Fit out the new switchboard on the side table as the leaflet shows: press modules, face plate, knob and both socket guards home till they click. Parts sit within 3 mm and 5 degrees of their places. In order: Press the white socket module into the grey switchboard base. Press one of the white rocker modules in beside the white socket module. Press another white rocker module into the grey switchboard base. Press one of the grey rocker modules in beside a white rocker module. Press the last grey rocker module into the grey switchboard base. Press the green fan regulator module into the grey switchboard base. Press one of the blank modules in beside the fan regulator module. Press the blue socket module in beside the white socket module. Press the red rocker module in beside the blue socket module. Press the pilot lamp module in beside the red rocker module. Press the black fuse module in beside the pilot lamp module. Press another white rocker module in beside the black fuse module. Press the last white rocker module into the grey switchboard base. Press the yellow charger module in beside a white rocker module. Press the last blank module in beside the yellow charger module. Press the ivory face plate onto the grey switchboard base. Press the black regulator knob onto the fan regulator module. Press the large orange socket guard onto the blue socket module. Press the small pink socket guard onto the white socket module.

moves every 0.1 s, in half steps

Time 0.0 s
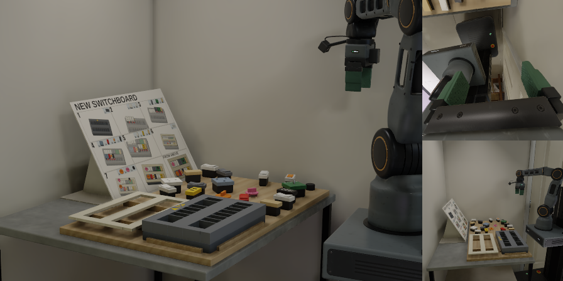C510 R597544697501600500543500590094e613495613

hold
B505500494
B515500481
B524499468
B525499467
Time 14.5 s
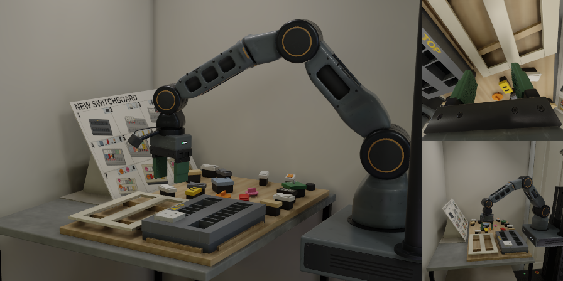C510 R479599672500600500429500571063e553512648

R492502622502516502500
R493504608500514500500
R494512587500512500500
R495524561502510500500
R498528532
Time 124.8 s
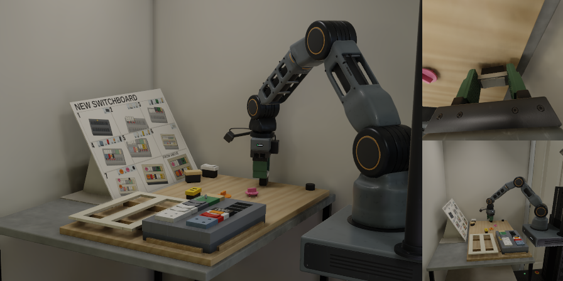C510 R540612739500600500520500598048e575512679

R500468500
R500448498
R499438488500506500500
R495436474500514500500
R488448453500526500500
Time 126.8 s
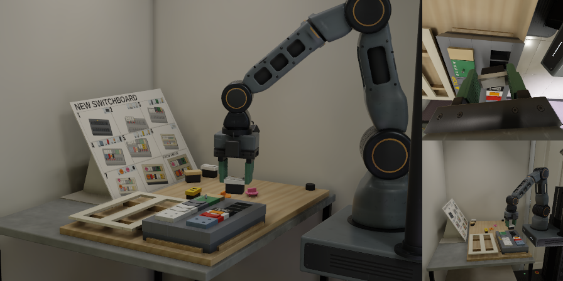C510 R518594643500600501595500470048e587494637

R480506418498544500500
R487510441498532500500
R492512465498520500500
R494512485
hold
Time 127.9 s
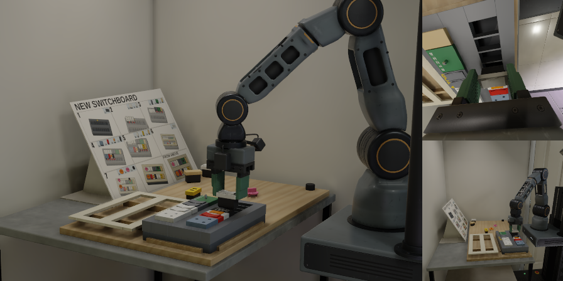C510 R515599632500600500586500450048e581496634

R500516500
R500516500
R500518500
R500518500
R500516500
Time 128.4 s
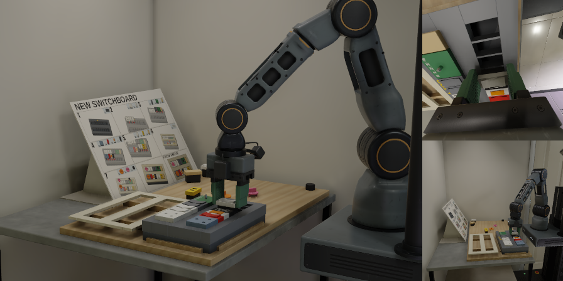C510 R514604631500600500586500450048e578497634

R500518500
R500516500
R500514500
R500516500
R500516500
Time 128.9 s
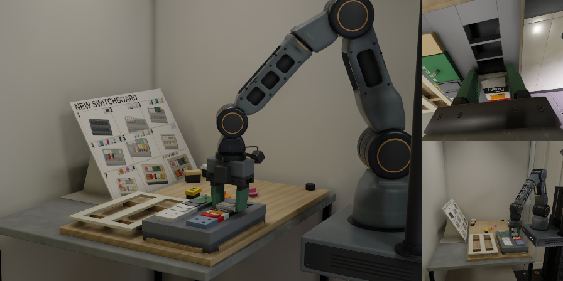C510 R514606631500600500586500450048e576497634

R500516500
R500516500
R500518500
R500522500
R500524502
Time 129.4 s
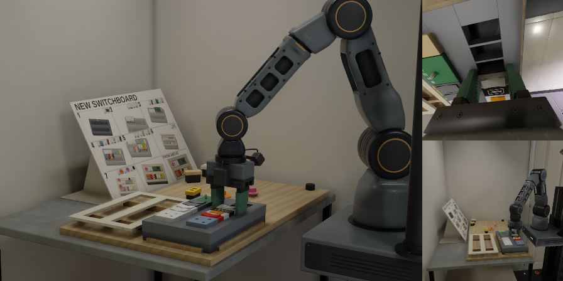C510 R514607631500600500586500450048e575498634

R500528502
hold
hold
R502516500
R502504500
R502500500
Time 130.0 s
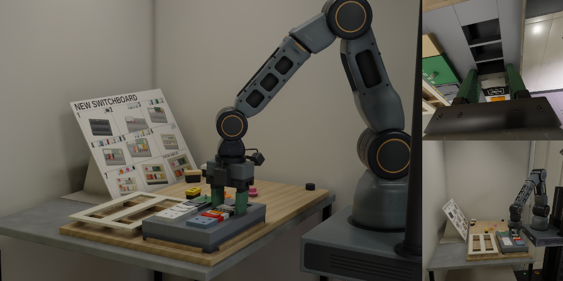C510 R514607631500600500587500450048e575498634

R500498502
hold
hold
R500500500
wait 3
R500500500500500500515
hold
hold
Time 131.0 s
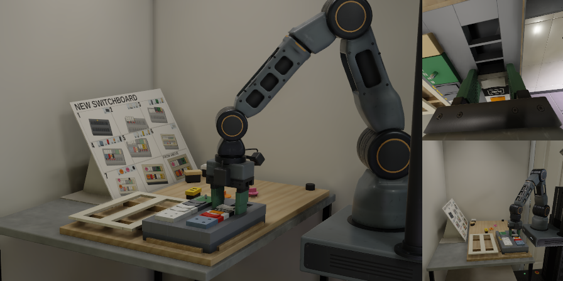C510 R514607631500600500586500450052e575498634

hold
hold
hold
R500496500
R502488502
R500478504
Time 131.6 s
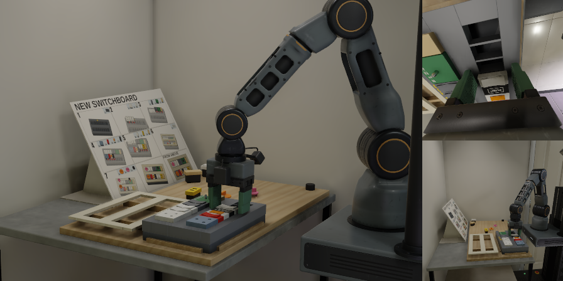C510 R514606631500600500586500450063e576497634

R499468508
R498466520
R497474543
R494486569
R491496594
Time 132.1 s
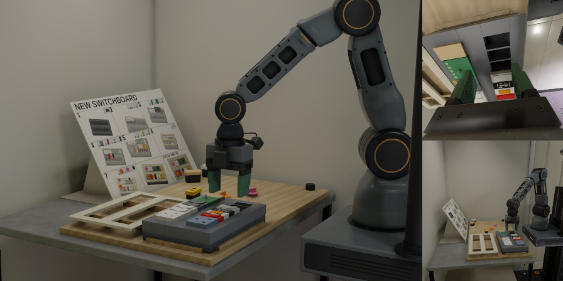C510 R514599641500600500586500450063e580496636

R489500610
R490500618502498500500
R490500622
R488502624
R488502624
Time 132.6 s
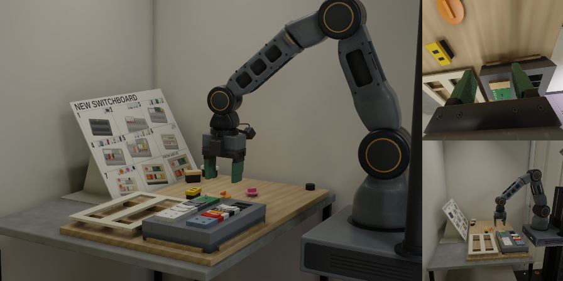C510 R511599673500600499587500450063e574499646

R489500626
R488500624
R488500624
R488500624
R488502624
